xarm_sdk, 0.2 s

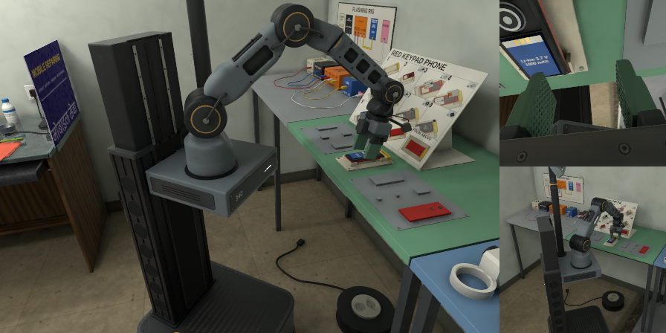R 431 289 65, -19 -17 -97, 68 -74 0, 58. Base. Camera 617 -696 540, -46 75 -48, 87 50 -6
arm.set_servo_cartesian([431.2, 289.1, 65.1, -179.8, 14.8, 42.7])
arm.set_gripper_position(525)
base.move(0.0, 0.0, 0.0)

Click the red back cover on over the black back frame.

arm.set_servo_cartesian([469.7, 255.9, 69.3, -179.8, 7.7, 42.7])
arm.set_gripper_position(545)
